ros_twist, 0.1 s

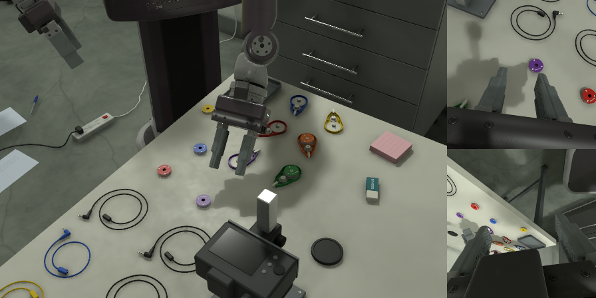R 352 -312 170, 24 37 -90, -97 1 -26, 94. L 656 -86 58, 55 -48 -69, -66 -75 -1, 41. Camera 1347 -279 777, -70 19 -69, 30 95 -4

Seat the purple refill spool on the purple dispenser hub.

right_twist: {linear: {x: 0.000, y: 0.000, z: 0.000}, angular: {x: 0.00, y: 0.00, z: 0.00}}
right_gripper: {position: 0.094}
left_twist: {linear: {x: 0.047, y: -0.139, z: -0.038}, angular: {x: 0.03, y: -0.05, z: -0.19}}
left_gripper: {position: 0.041}
